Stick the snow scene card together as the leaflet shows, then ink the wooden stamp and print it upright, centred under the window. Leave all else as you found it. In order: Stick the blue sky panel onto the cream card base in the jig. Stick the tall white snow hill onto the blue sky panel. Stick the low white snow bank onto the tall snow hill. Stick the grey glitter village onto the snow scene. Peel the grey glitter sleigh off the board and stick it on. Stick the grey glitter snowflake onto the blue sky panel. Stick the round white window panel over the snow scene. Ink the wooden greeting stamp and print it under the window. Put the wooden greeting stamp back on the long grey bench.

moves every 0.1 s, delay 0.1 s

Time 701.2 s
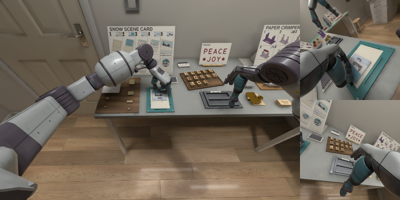C550 R591600347499600500527500596119t521486652i530630654m506630655e655583237 L519637382503600499409503541000t524456633i527429635m509446589e410598327 E517551

Lt500502500i500498500
Lt500502500
Lt500504500i500496500
Lt500504500i499496500
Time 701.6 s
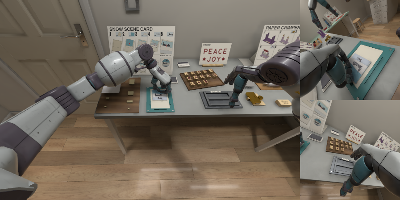C550 R591600347499600500527500596119t521486652i530630654m506630655e655583237 L519637382503600499409503541001t524458633i527427635m509446589e410598327 E517551

Li499496500m500500501
Lm500500502
hold
L500499500
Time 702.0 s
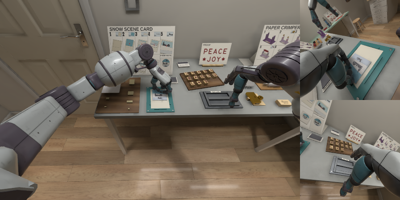C550 R591600347499600500527500596119t521486652i530630654m506630655e655583237 L519637382503600499409503541007t524462633i526423635m509446591e410598327 E517551

L500497500
L498496502501500503500m500500501
L495495504503500506500
L493496506503500506500m500500502
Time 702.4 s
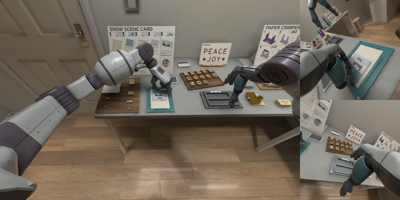C550 R592600347499600500527500596119t521486652i530630654m506630655e655583237 L518635382501600500409501541007t524462633i526423635m509446591e410597328 E517551

L492497506
L495499504
L498500502
hold
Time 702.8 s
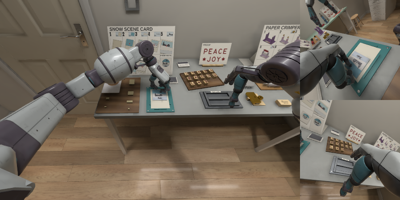C550 R592600347499600500527500596119t521486652i530630654m506630655e655583237 L515634384497600502409496540007t524462633i526423635m509446593e409595329 E517551

hold
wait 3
L500502500
L501504501499500499500
L501506501
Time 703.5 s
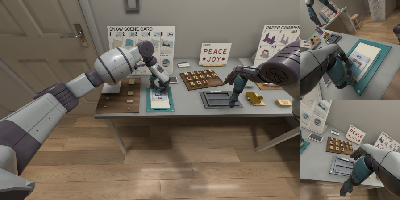C550 R591600348499600500527500596119t521486652i530630654m506630655e655583237 L515635384497600502409497541007t524462633i526423635m509446593e410596329 E517551

L501506501
L500505501
L499505500i500499501
L499504500
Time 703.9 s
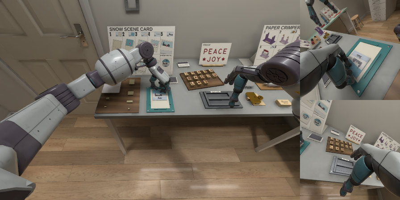C550 R591600348499600500527500596119t521486652i530630654m506630655e655583237 L516637385498600501409498541007t524462633i527423634m509446593e410596329 E517551

L499503501i499498502
Li499498503
hold
L499503500i499498503
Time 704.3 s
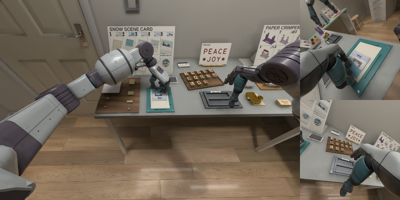C550 R591600348499600500527500596119t521486652i530630654m506630655e655583237 L516636385498600501409498541007t524462633i526423634m509446593e410596329 E517551

Li499497503
hold
hold
L500496501
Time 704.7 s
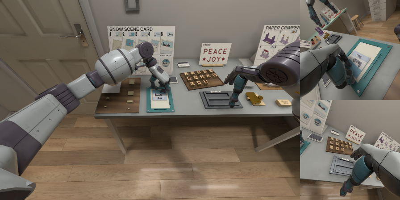C550 R591600348499600500527500596119t521486652i530630654m506630655e655583237 L516636385498600501409498541007t524462633i526423635m509446593e410596329 E517551

L500491501
L500484501
L499481500i500501499
L499480500i500501498
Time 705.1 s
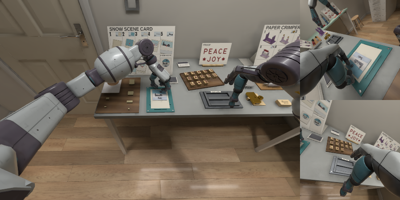C550 R591600347499600500527500596119t521486652i530630654m506630655e655583237 L516632385498600501409497540008t524462633i526421637m509446593e410595329 E517551

L500485499i500501498
L500492500i500501499
hold
hold
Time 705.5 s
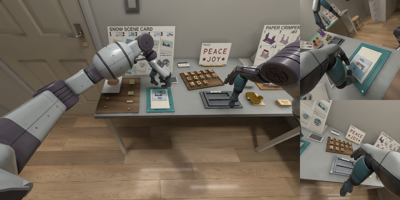C550 R591600347499600500527500596119t521486652i530630654m506630655e655583237 L516627385497600501409497541007t524462633i526422635m509446593e410593331 E517551

L500500500
hold
Lt500500502i500498503m499500501
Lt501507509i499488513m499499514
Lt501525519i500470519m498485539
Lt501539518i504457514m499449556
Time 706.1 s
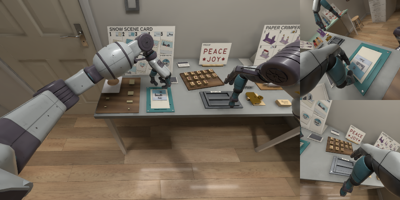C550 R591600347499600500527500596119t521486652i530630654m506630655e655583237 L516627385497600501409497541024t525471644i525407650m508444611e410593331 E517551

Lt500538510i507464505m501435545
Lt498526501i507481499m502447520
Lt497513498i505493499m502472502
Lt497507498m501485499
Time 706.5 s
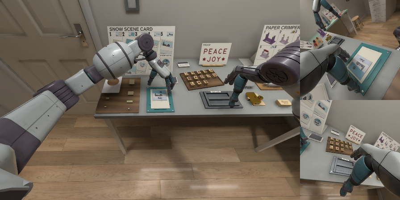C550 R591600348499600500527500596119t521486652i530630654m506630655e655583237 L516627385497600501409497541115t523510653i533372654m509378655e410593331 E517551

hold
L498499500i500499500
L491497501500498500500m500499500
L482495502500496500500t500498501i500506501m500503500
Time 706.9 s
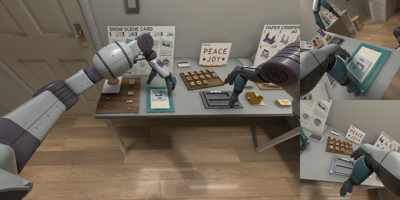C550 R591600347499600500527500596119t521486652i530630654m506630655e655583237 L515626385497600501409497540119t521514652i534369653m509370654e410593330 E517551

L469496502500495500500t500494501i500510501m500506500
L458497502500493499500t500491501i500511500m500509500
L448500503500491499500t500489501i500505500m500510500e455494480
L443501504499490499500t500490501i500505500m500505500e452492477
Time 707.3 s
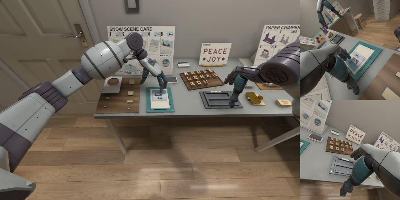C550 R591600347499600500527500596119t521486652i530630654m506630655e655583237 L499625385498600501405498531105t521506653i534382654m509379654e395591324 E517551

L441501504499490499500m500505500e453490476
L441501504499490499500t500504499m500501500
L441500504500490499500t500495501i500507501m500508500
L441500504500490499500t500503499i500500501m500502500
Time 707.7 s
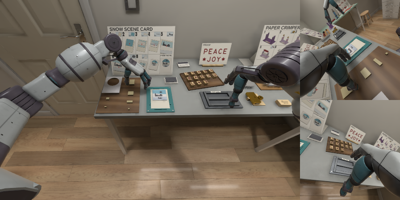C550 R592600348499600500527500596119t521486652i530630654m506630655e655583237 L478625387499600500402499519098t521502654i534385655m509383654e381588317 E517551

L441501504499490499500t500500499i500499500
L443501504499490499500i500497499
L448501504500491499500t500499499e468482476
L456501503500493500500t500492501i500502500m500504500e474482480
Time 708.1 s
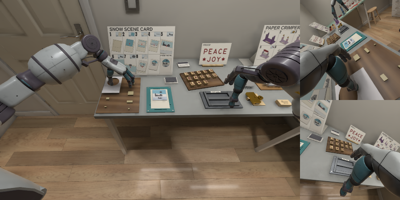C550 R592600348499600500527500596119t521486652i530630654m506630655e655583237 L455625388501600500400501505096t521501653i534385655m509385654e365583305 E517551

L467501502500494500500t500483501i499508501m500508500
L477500502500496500500t500501500i500499500m500499500
L488501501t500506499
hold
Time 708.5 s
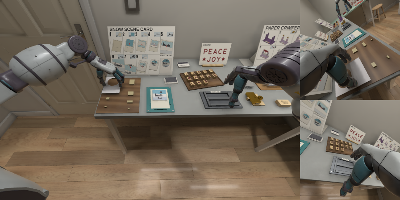C550 R592600348499600500527500596119t521486652i530630654m506630655e655583237 L442626389502600500400502497089t521496654i533386655m509386654e356577298 E517551

hold
hold
hold
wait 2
L500502499
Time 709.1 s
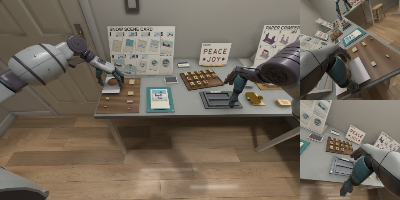C550 R592600348499600500527500596119t521486652i530630654m506630655e655583237 L442626389502600500400502498094t521500653i534385655m509385654e356578298 E517551

L500504499
L500505499
L500505499
L500505499
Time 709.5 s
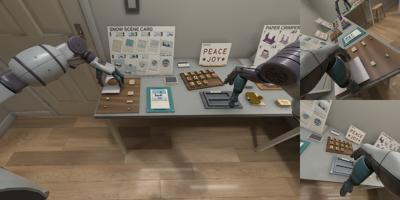C550 R592600348499600500527500596119t521486652i530630654m506630655e655583237 L442627388502600500400502498094t521500653i534385655m509385654e356578298 E517551

L500504500
hold
L500501500
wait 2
Lt500496500i500504500m500504500
